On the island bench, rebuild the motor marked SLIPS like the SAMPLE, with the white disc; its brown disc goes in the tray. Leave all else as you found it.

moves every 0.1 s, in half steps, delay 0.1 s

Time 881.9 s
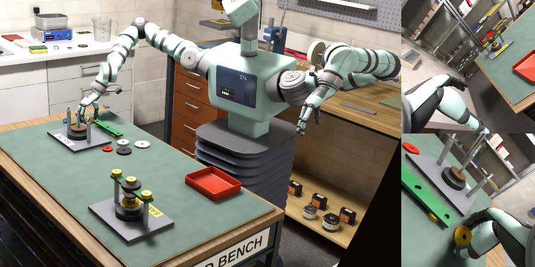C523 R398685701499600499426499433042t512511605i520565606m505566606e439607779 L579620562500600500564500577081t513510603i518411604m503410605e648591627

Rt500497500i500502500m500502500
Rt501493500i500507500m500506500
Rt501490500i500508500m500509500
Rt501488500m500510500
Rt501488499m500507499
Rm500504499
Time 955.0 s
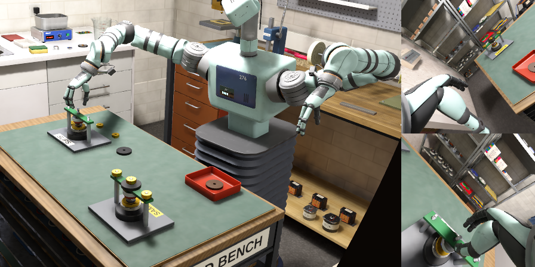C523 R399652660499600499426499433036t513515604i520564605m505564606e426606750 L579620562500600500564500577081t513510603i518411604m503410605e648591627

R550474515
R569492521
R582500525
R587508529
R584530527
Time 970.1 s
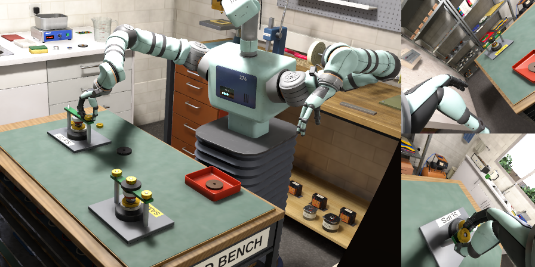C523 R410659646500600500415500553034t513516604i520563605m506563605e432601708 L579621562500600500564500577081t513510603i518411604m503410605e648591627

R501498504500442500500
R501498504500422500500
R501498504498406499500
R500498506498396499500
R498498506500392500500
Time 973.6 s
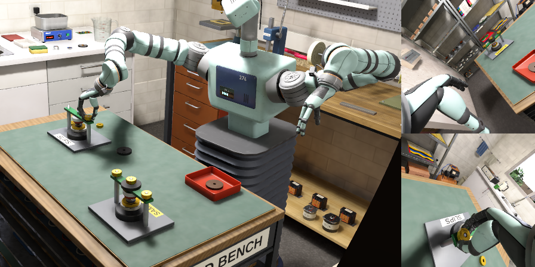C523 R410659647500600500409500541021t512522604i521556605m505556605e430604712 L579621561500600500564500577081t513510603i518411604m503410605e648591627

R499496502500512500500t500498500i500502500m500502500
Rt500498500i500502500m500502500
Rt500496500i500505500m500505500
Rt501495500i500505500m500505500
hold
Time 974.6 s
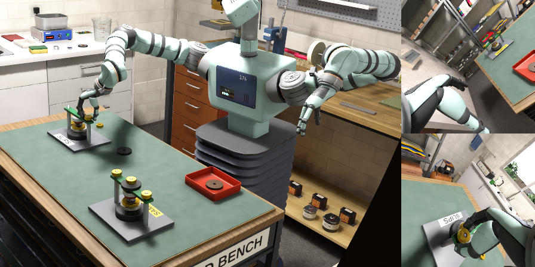C523 R410659647500600500408500540035t513516604i521563605m505563606e430602711 L579621561500600500564500577081t513510603i518411604m503410605e648591627

R501498504498404499500
R499498504498394499500
R498498506500392500500
R498498506501392498500
R499498504499390498500
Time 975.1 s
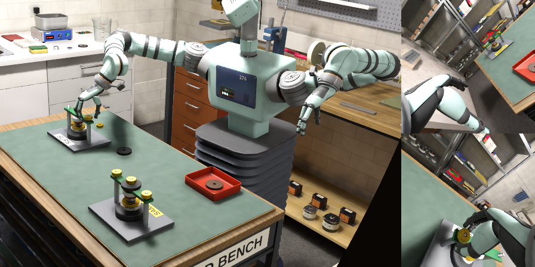C523 R410659647500600501413500451035t513516604i521563605m505563606e424611733 L579620562500600500564500577081t513510603i518411604m503410605e648591627

R499496502498390499500
R499496502498392499500
R498498501499392498500
R498498499499390498500
R500498500499392498500t500503500i499497500m500497500
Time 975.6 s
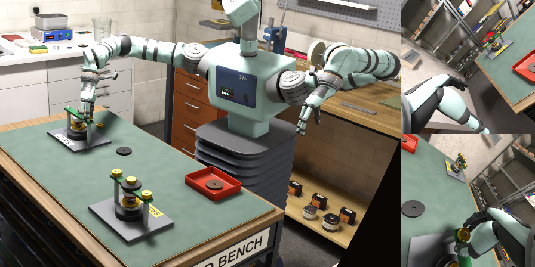C523 R410659647499600501508501400035t513516604i521563605m505563606e423620739 L579620562500600500564500577081t513510603i518411604m503410605e648591627

R500498500500398500500t500504500i499498500m500498499
R502496501500408500500t500502500i500498500m500498500
R504496501500426500500t500504500i500495500m500495500
R502496501500450500500
R501498502501492502500t500503500i500495500m500495500
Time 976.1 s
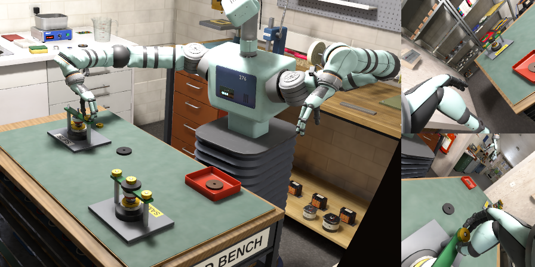C523 R409659647500600499577499436029t513519604i520560605m505560605e424625723 L579621562500600500564500577081t513510603i518411604m503410605e648591627

R501498504501532502500t500503500i500499500e494508527
R500498506502564501500t500502500i500498500
R501498504500584500500t501507498i499496499m500496498
R501498504500598500500t501512497i499493498m500493497
R501498504498606499500t501513497i499493498
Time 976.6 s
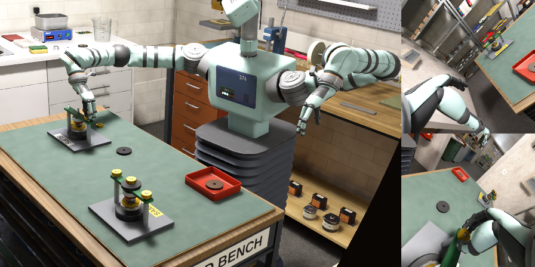C523 R410659647500600501551501414022t513522604i520557606m505557606e423625732 L579620562500600500564500577081t513510603i518411604m503410605e648591628

R501498502498610501500i499492498m500491497
R501498502498610501500
R501498502498610499500
R501498502498610499500
R501498502499610502500
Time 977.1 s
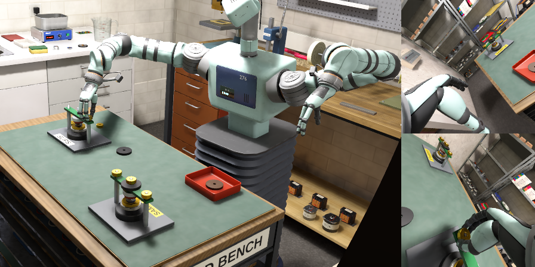C523 R410659647501600501453501412020t513524604i520556605m506556605e424616742 L579621562500600500564500577081t513510603i518411604m503410605e648591627

R501498502499610502500
R501498502499612502500
R501498502499610502500e518462405
R499496502501602502500
R499496502501592502500t500509498i499495499m500494499
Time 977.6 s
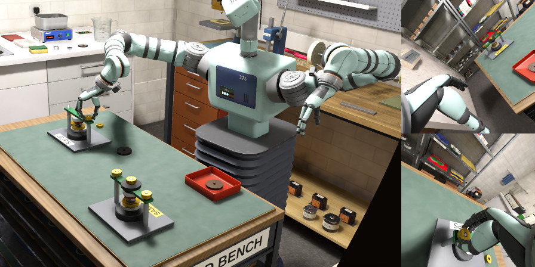C523 R410659647501600500400501496020t513523604i520556605m506556605e426609723 L579621562500600500564500577081t513510603i518411604m503410605e648591627

R501496502501574502500t500503499i500498499m500498499
R501496502499552502500t500500499i500501500m500501500e525472451
R501498504499528502500t500499500i500502500m500501500
R501496504t500498500i500502500m500502500
Rt500498500i500503500m500502500
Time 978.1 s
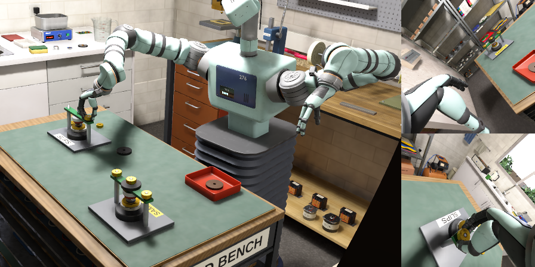C523 R410659647500600500415500553023t513522604i521557605m506558606e432601708 L579620562500600500564500577081t513510603i518411604m503410605e648591628

Rt500495500i500506500m500505499
R499498502m500504500
Ri499503500
Rt500498500
R501496504500488500500
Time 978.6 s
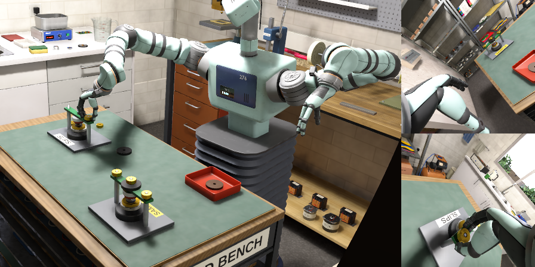C523 R410659647499600500416499554033t513517604i520563605m506562605e432601707 L579621562500600500564500577081t513510603i518411604m503410605e648591627

R501496504500468500500
R499498504500446500500
R499498504501424498500
R501498504499408498500
R501498504498398499500
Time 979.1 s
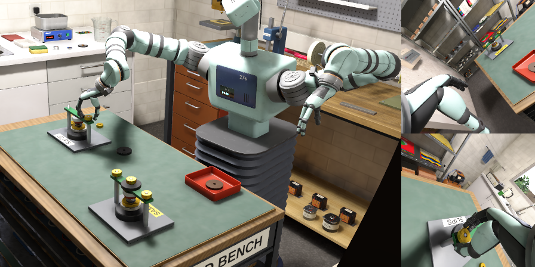C523 R410659647500600501401500517034t513516604i520563605m506563606e428605717 L579621562500600500564500577081t513510603i518411604m503410605e648591628

R498498506498392499500
R499498504498392499500
R499496504498390499500
R499496502499390498500
R499498502499392498500
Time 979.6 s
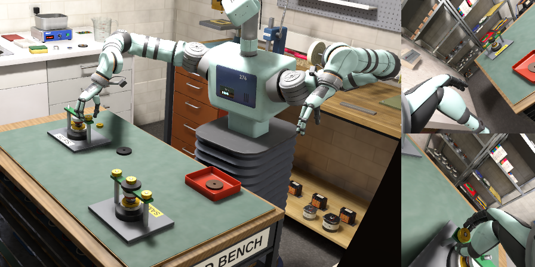C523 R410659647500600501434500425034t513516604i520563605m506563606e424613739 L579620562500600500564500577081t513510603i518411604m503410605e648591627

R498498501498392499500
R498498501498392499500
R500498500499390498500m500499500
R500498500499394498500t500502500i500499500
R500496500498402499500t500507500i500496500m499496499
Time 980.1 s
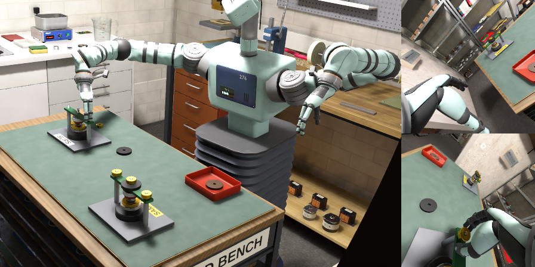C523 R409659647500600501531501405034t513516604i520563605m506562606e423622737 L579620562500600500564500577081t513510603i518411604m503410605e648591627

R502496501499420502500t500504500i500495500m500494500
R504496501501440502500t500504500i500495500m500495500
R503496503501474502500t500503500i500495500m500501500
R501498504502516501500i500501500m500502500
R501498504500552500500i500498499m500497499e491508550
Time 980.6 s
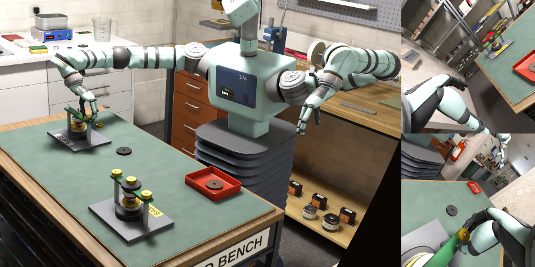C523 R410659647500600500581500442024t513521604i520558606m506558606e425624721 L579621561500600500564500577081t513510603i518411604m503410605e648591628

R500496506500576500500t501506499i500496499m500494499
R501498504500594500500t501507498m500494498
R499498502499604502500t501507498i499495499m500494498
R501498502499608502500t501508498i499494499m500494498
R503496503498610499500t500510497
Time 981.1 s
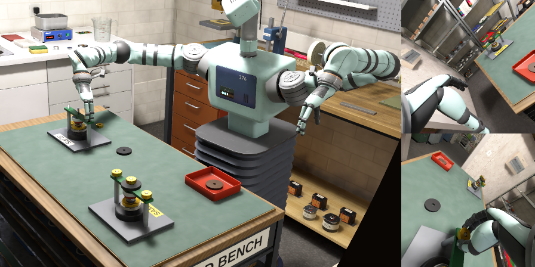C523 R410659647500600501521501402021t513524604i520558605m506557605e423622738 L579620562500600500564500577081t513510603i518411604m503410605e648591627

R501496502498610499500t501511497i499493498m499493498
R501498502498608499500
R502496501499610502500
R502496501499610502500
R502496501499610502500
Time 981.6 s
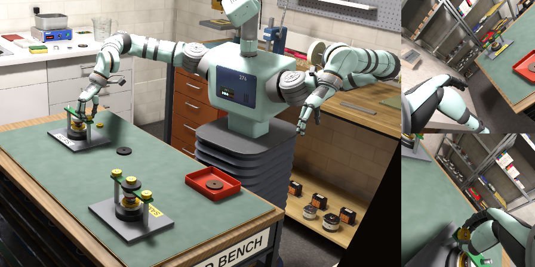C523 R410659647501600501426501432020t513524604i520557605m505556605e424614738 L579620562500600500564500577081t513510603i518411604m503410605e648591627

R502496501501608502500
R500496500501604502500e523456409
R499496502502598501500i499494499m500495498
R499496502502582501500t501505499i500498500m500498500
R499496502502560501500t500501500i500501500m500501500
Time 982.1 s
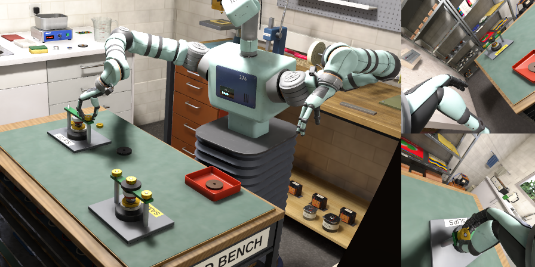C523 R410659647501600500403501526020t513523604i520556605m505555605e428605715 L579621562500600500564500577081t513510603i518411604m503410605e648591627

R499496502500536500500t500499500i500501500m500501500
R499496502499514502500t500499500i500502500m500502500
Rt501498500i500502500m500502500
R501498504500500500500t501497500i500504500m500503500
Rt501495500m500504500
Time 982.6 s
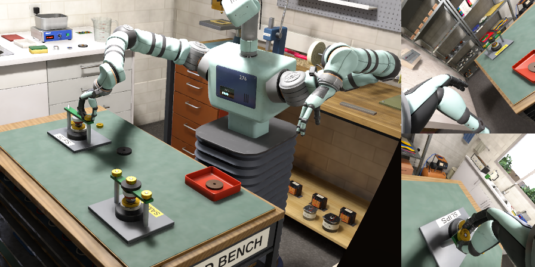C523 R410659647500600500415500553025t512521604i520559605m505558605e432601708 L579621562500600500564500577081t513510603i518411604m503410605e648591627

Ri500503500m500504500
hold
R499496502500488500500
R501496502500468500500
R501498504500446500500m501500500
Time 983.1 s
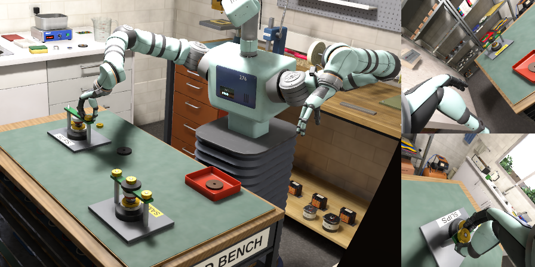C523 R410659646500600500413500550033t513517604i520563605m505563605e431602708 L579621562500600500564500577081t513510603i518411604m503410605e648591627

R498498506500428500500
R498498506498412499500t500499500
R501498504499402498500
R501496504501400498500
R499496504498398499500
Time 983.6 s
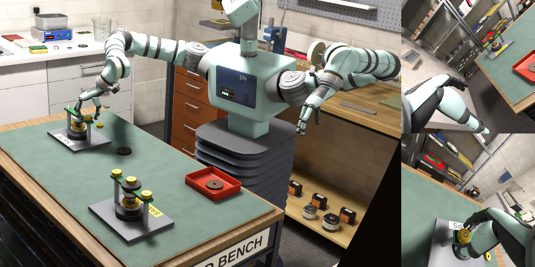C523 R410659647500600500402501481034t513516604i520563605m506563605e425609726 L579620562500600500564500577081t513510603i518411604m503410605e648591627

R499498502498396499500
R499498504498396499500
R499498504499398498500
R499498502499398498500
R500498500499398498500
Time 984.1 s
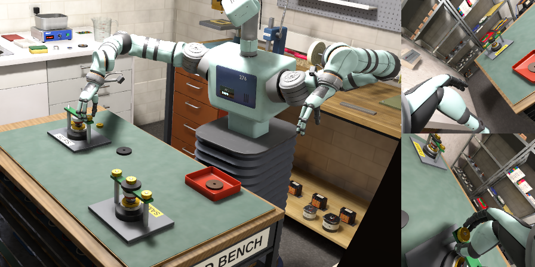C523 R410659647500600501461501408034t513516604i520563605m506563605e424616742 L579620562500600500564500577081t513510603i518411604m503410605e648591627

R500498500498398499500
R499498502498398499500
R500496500500396500500i500499500m500499500
R502496501500402500500t500502500
R502496501500410500500t500506499i499497499m500497499
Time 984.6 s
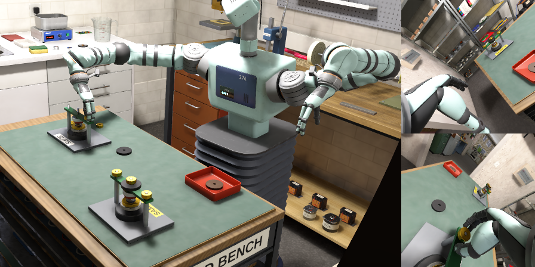C523 R409659647500600500555500416034t513516604i520563605m506563605e423624731 L579620562500600500564500577081t513510603i518411604m503410605e648591627

R502496501499426502500t500503500i500497500m500497500
R502496501499446502500t500504500i500496500m500495500e518502426
R501498502502480501500
R501498502502520501500i500496500m500495500e497520510
R501498504501556502500t500503500i500501500m499500500
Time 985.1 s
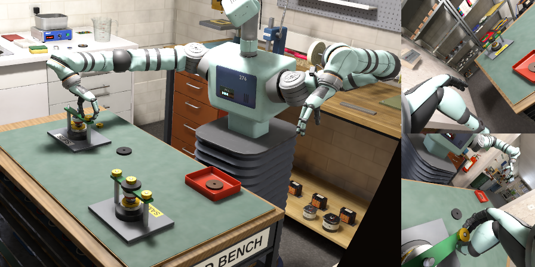C523 R409659647501600499591499459025t513520604i520559605m506558605e427626713 L579621561500600500564500577081t513510603i518411604m503410605e648591628

R500498506501578502500m500501500
R500498506500594500500i500499500m500498499
R501498504500604500500t501507498i499495499m500493498
R501496502500608500500t501512496i499492498m499491497
R503498503498610499500
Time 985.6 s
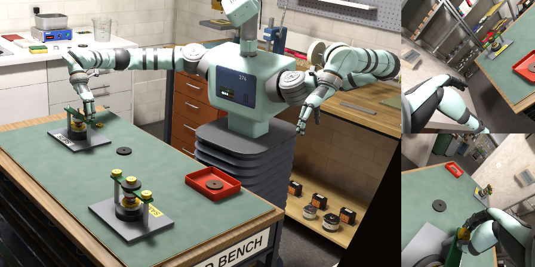C523 R409659647500600501539501408022t513523604i520558605m506558605e423629734 L579620562500600500564500577081t513510603i518411604m503410605e648591628

R503498503498610501500t501512497i499493499
R501496502498610501500m500492498
R501496502498610499500
R502496501500610500500i499493498
R502498501500610500500
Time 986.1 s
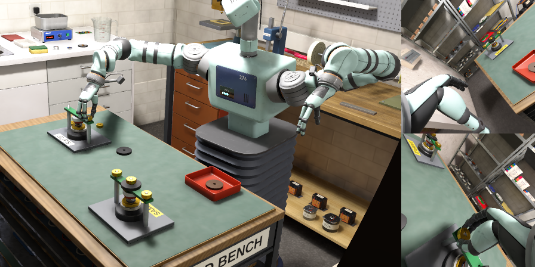C523 R410659647501600500440501420020t513524604i520557605m505557606e423620740 L579620562500600500564500577081t513510603i518411604m503410605e648591627

R502498501499610502500
R502498501501608502500
R501498502502608501500e523452404
R499496502502594501500
R499496502502574501500
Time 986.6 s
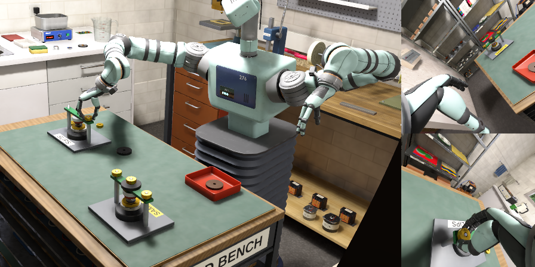C523 R410660647501600499401501511020t513523604i520556605m505556605e426612719 L579621562500600500564500577081t513510603i518411604m503410605e648591627

R504500501502564501500t500511497i499495499m500494498e536442436
R503500503502556501500t500505499i500498500m500497499e556414431
R501496502500550500500t500499500i500499500m500499500e561418435
R499494502500534500500t500498500i500501500m500501500e547450456
Rt500498500i500501500m500501500
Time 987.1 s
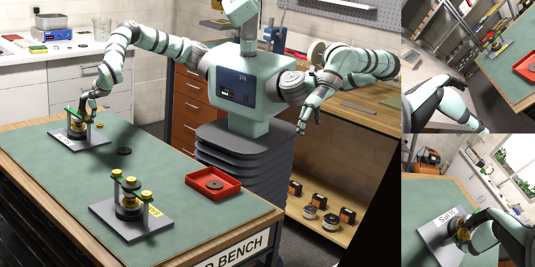C523 R410660647500600500424500565021t513523604i520557605m505557606e438594702 L579620562500600500564500577081t513510603i518411604m503410605e648591627

Rt500498500i500502500m500502500
R499498504498500499500t500496500i500504499m500503499
Rt500495500i500505499m500505499
Ri500503500
R501498502500498500500
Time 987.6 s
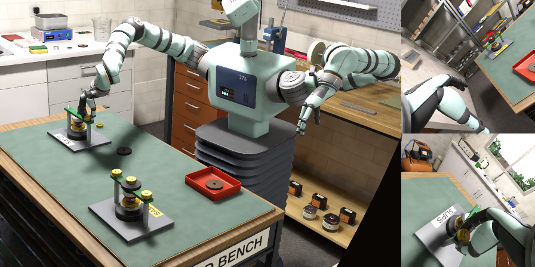C523 R410659647500600500428500570030t513519604i520561605m505561605e440591700 L579620562500600500564500577081t513510603i518411604m503410605e648591627

R501498504500484500500
R499498504500466500500
R499498504500442500500
R500498506500420500500
R500496506498404499500i500501500
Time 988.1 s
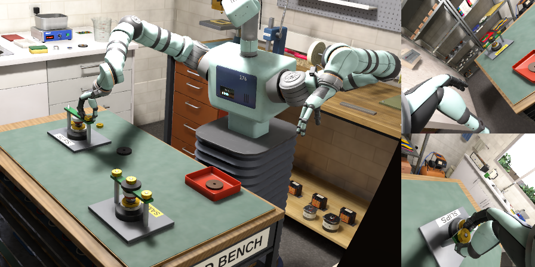C523 R410660646500600500413500549034t513516604i520562605m505564605e437591706 L579621561500600500564500577081t513510603i518411604m503410605e648591627

R501496504498396499500
R499498504500392500500
R499498504500392500500
R499498504499392498500
R499498504499390498500
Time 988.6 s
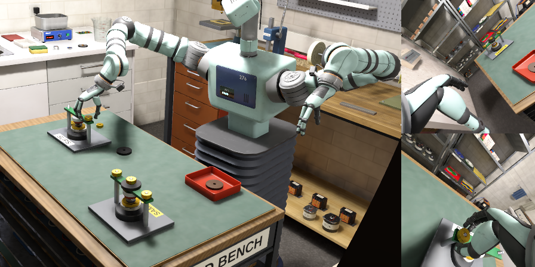C523 R410659647500600501411500454035t513516604i520563605m505564605e427599731 L579620562500600500564500577081t513510603i518411604m503410605e648591627

R499498504499392498500
R497498503499396498500
R498498501499396498500
R498498499499394498500
R498498499497392497500e492540452
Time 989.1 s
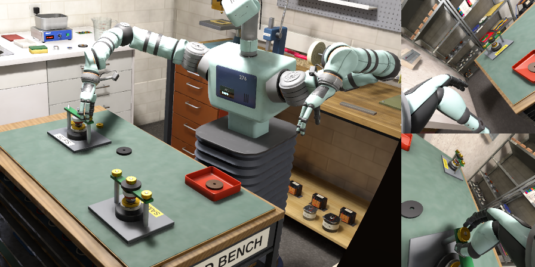C523 R410659648499600502492502400035t513516604i520563605m505564605e425607741 L579620562500600500564500577081t513510603i518411604m503410605e648591627

R500496500497390497500i500499500m500499500
R502494499498394499500t500501500e502552411
R502496501500402500500t500505500i499497500m500497500e510558397
R501500502500422500500t500502500i500497500e516544405
R502502501499444502500t500503500i500495500m500495500
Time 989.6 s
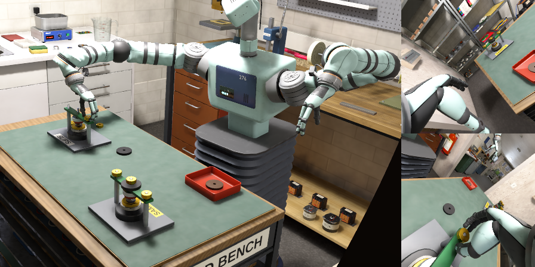C523 R409659647501600500580499440032t513517604i520562605m505562605e425620722 L579620562500600500564500577081t513510603i518411604m503410605e648591627

R503500503501480502500t500503500i500496500m500495500e509522465
R503496505504518501500i500496500
R500498506502552501500i500496500m500497500
R501498504500578500500t500499500i499500500m500499500
R501498504500594500500t500505499i499498499m500497499
